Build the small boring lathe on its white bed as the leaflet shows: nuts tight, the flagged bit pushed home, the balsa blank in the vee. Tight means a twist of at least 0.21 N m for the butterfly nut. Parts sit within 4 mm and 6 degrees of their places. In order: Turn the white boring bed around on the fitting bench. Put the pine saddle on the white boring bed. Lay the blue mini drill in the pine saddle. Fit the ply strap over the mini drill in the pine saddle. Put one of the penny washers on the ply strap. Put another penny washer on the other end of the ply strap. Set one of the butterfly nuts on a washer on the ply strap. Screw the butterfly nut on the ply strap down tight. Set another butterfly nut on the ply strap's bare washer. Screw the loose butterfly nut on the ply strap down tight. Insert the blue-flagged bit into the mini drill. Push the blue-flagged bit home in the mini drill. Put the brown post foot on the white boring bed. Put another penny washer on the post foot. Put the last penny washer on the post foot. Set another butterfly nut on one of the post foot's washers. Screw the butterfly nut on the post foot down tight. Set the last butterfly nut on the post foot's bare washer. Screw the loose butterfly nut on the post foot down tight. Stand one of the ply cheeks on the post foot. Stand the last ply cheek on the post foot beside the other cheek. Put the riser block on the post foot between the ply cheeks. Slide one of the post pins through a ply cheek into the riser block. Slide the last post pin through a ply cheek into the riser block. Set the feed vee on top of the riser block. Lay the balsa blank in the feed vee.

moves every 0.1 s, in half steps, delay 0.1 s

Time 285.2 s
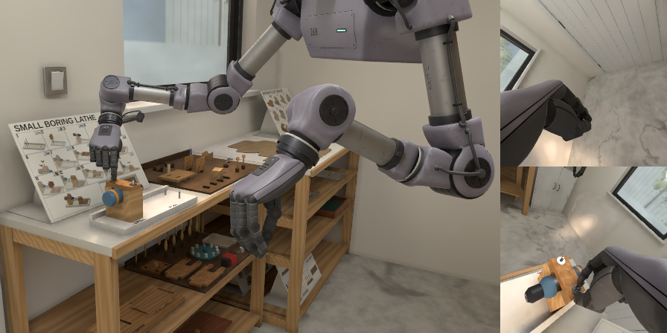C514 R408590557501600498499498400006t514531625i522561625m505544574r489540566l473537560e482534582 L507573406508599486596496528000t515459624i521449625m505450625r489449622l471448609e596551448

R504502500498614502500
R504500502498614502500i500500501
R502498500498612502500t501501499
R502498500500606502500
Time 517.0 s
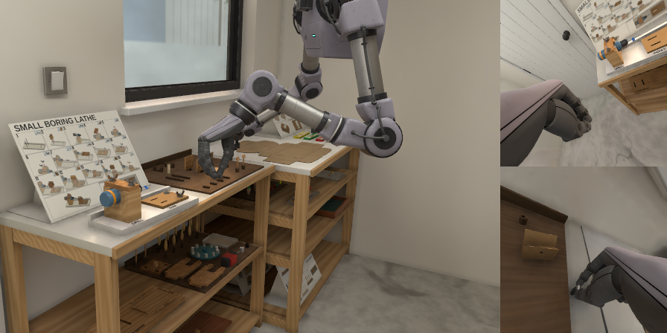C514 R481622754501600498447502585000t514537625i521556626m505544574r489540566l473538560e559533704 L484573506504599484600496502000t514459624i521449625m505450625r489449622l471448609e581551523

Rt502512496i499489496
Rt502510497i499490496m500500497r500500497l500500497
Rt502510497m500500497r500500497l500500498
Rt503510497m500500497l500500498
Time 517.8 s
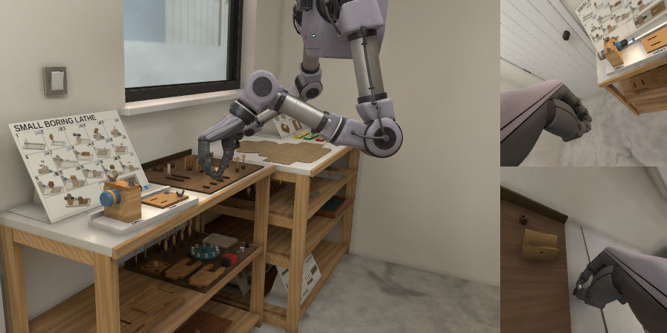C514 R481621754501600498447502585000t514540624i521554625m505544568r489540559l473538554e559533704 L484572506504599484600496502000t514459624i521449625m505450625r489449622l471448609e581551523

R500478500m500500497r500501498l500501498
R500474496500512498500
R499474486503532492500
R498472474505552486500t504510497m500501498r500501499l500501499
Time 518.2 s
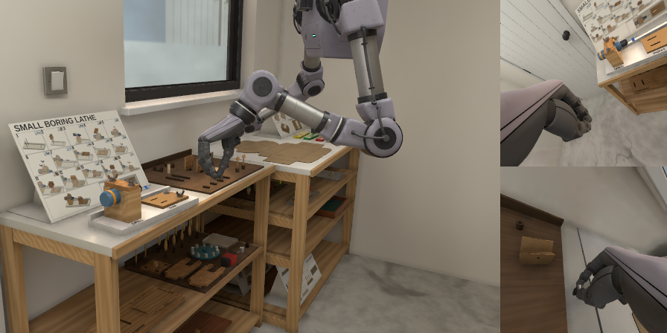C514 R481617754502600499453502588000t514540624i521554625m505544564r488541557l473539552e561531706 L484573506504599484600496502000t514459624i521449625m505450625r489449622l471448609e581551523

R496472466507566480500
R498478464507570478500
R497482458507572478500
R499490456507572478500
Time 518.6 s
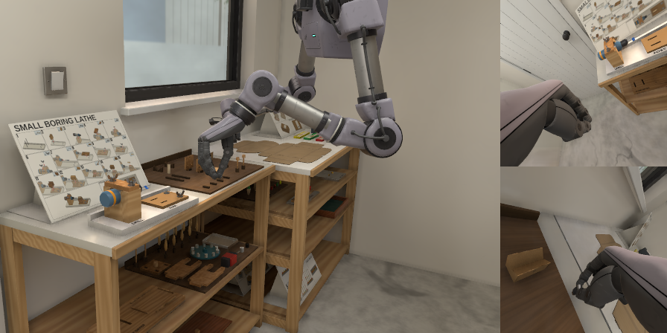C514 R482611747515599499498501600000t515540624i521555625m505545563r488542556l472540551e552537700 L484572506504599484600496502000t514459624i521449625m505450625r489449622l471448609e581551523

R497496456507572478500
R497506458507568478500
R498516464507562480500
R498524470505550484500
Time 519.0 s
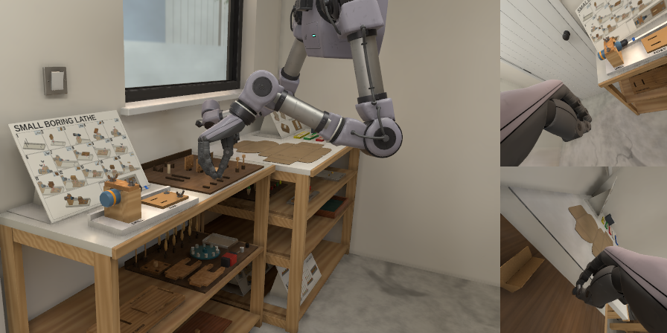C514 R482611739527596493546494589000t515540624i521555625m505545563r488542556l472540551e532542689 L484572506504599484600496502000t514459624i521449625m505450625r489449622l471448609e581551523

R499530480503532488500
R499526490503518492500
hold
R500502498
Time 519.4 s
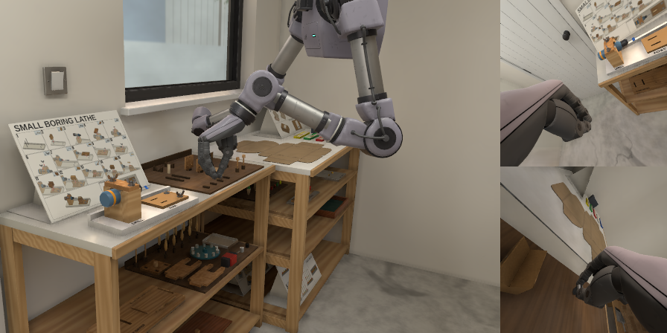C514 R482617735532594489563488577000t515540624i521555625m505545563r488542556l472540551e514540682 L484572506504599484600496502000t514459624i521449625m505450625r489449622l471448609e581551523

hold
hold
R500502500502506500500
R498504500508516497500
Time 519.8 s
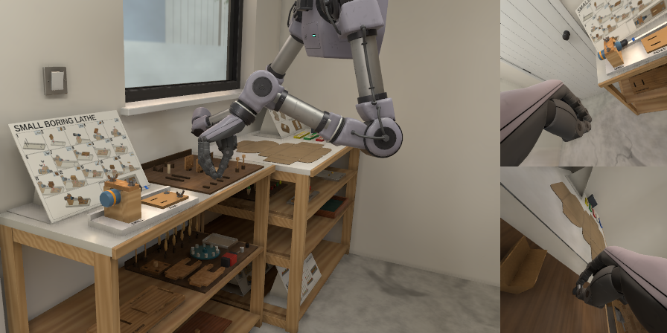C514 R482617735532594489563487577000t515540624i521555625m505545563r488542556l472540551e514539681 L484573506504599484600496502000t514459624i521449625m505450625r489449622l471448609e581551523

R498506498508518497500
R498508496506512500500
R502508500
R500508500
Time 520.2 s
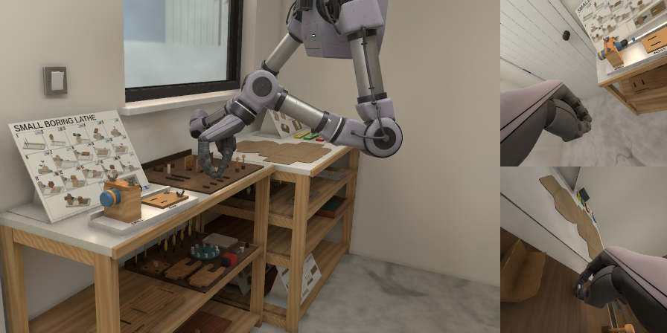C514 R482618735532594490571483569000t515540624i521555625m505545563r488542556l472540551e506536679 L484573506504599484600496502000t514459624i521449625m505450625r489449622l471448609e581551523

R498506500
R500504500
hold
hold
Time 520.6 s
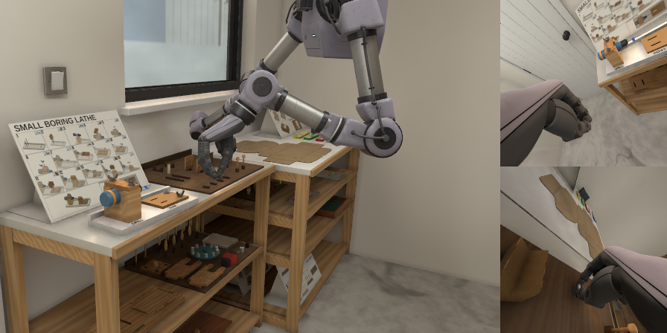C514 R482619735532594490571483569000t515540624i521555625m505545563r488542556l472540551e503534679 L484573506504599484600496502000t514459624i521449625m505450625r489449622l471448609e581551523

hold
Rt502505498i500495498
Rt500501500i500499500
Rt500499500i500501500
hold
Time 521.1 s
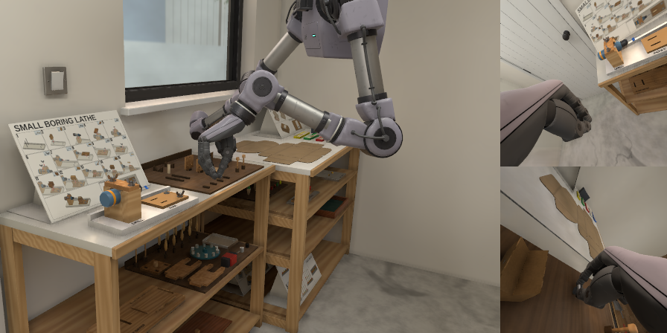C514 R482619735532594490571483569000t514539624i521555625m505545563r488542556l472540551e503534679 L484573506504599484600496502000t514459624i521449625m505450625r489449622l471448609e581551523

Rt500499500i500501500
hold
Rt500495500i500505500m500500501
Rt501493500i501507500m500499505r500498505l500499504
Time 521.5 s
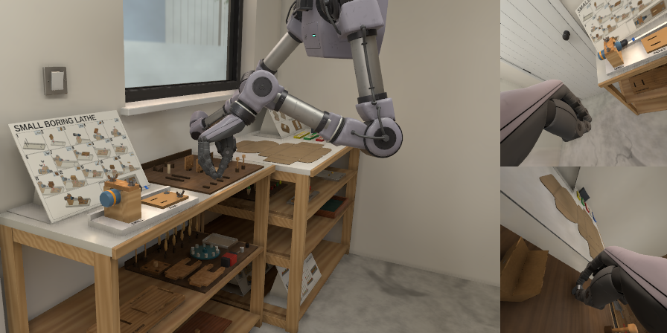C514 R482619735532594490570483569000t514537624i521557626m505545563r488542556l472540551e503534679 L484573506504599484600496502000t514459624i521449625m505450625r489449622l471448609e581551523

Ri501505500m500498507r500497506l501498505
Ri500502500m500498507r500498507l501498506
Rm500500506r500500505l500499504
Rm500501504r500500504l500500503
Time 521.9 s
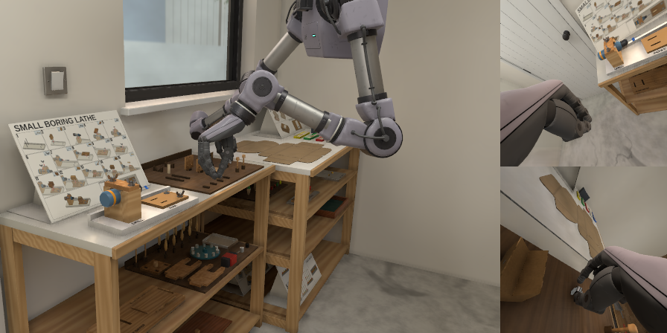C514 R482619735532594490570483569007t515531624i522563625m505543569r489540562l473538556e503534679 L484573506504599484600496502000t514459624i521449625m505450625r489449622l471448609e581551523

Rt500499500m500501503
Rr500500501
R500492500t500498500
R500476500
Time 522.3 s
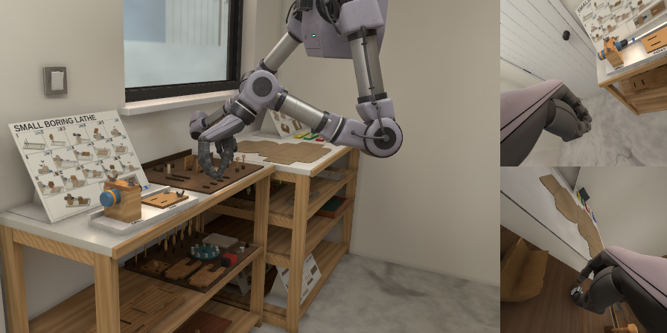C514 R482619735532594490570483569008t515531624i522563625m505543574r489540566l473538559e503534679 L484573506504599484600496502000t514459624i521449625m505450625r489449622l471448609e581551523

R502464502t500500501
R500458502t500501500
R500466500
hold
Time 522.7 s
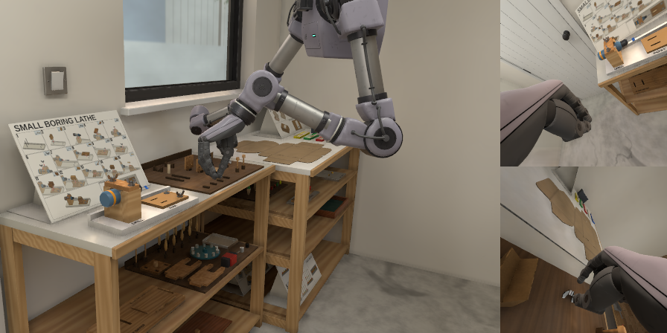C514 R482613735532594491570483569009t515530625i522563625m505544574r489540566l473538559e512538682 L484573506504599484600496502000t514459624i521449625m505450625r489449622l471448609e581551523

hold
R498500500
hold
R500488500t500501500i500499500
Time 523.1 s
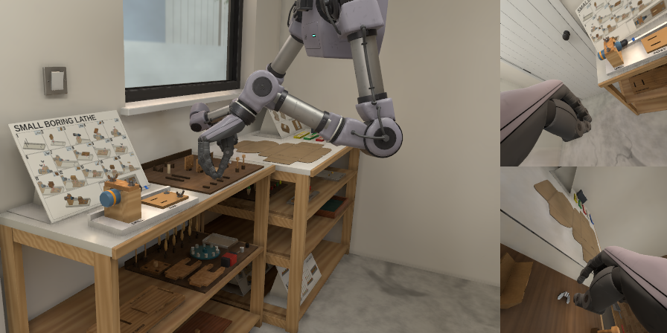C514 R482611735532594490571483569008t515530624i522563625m505544574r489540566l473538559e514539683 L484572506504599484600496502000t514459624i521449625m505450625r489449622l471448609e581551523

R502470498t501505499i500495499m500500499r500500499l500500499
R502468500t500501500i500499500m500500501r500500501l500500501
R500482500t500504499i499496499m500500499r500500499l500500499
Rt500498501i500502501m500500501r500500501l500500501
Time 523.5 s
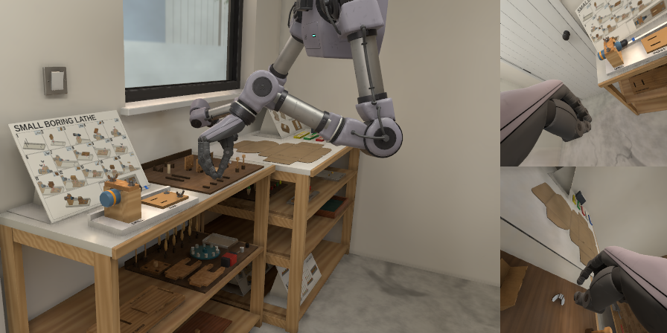C514 R482606735532594491570483569004t515533624i522560625m505544574r489540565l473538559e518539685 L484573506504599484600496502000t514459624i521449625m505450625r489449622l471448609e581551523

hold
hold
Rt500499500 B497499500
B487493500
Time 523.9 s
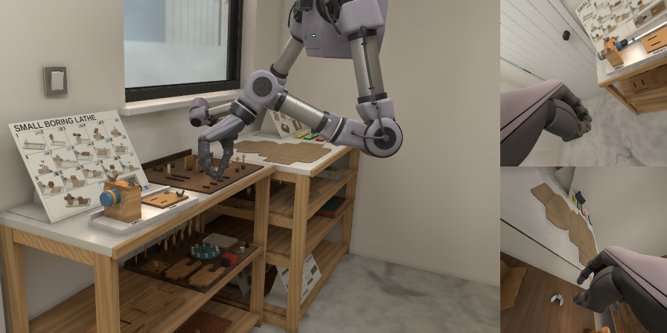C514 R482605735532594490571483569006t515531625i522562626m505543574r489540566l473538560e517539685 L484573506504599484600496502000t514459624i521449625m505450625r489449622l471448609e581551523

B473484500
B461476501
B454472501
B452471501
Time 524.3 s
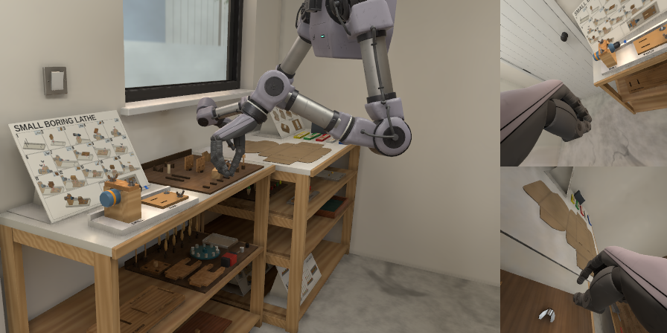C514 R491605741532594490570483569007t515531624i522562626m505543575r489540566l473538560e526539691 L493573512505599484600496502000t514459624i521449625m505450625r489449622l471448609e590551529

B456474500
B465479500
B479487501
hold
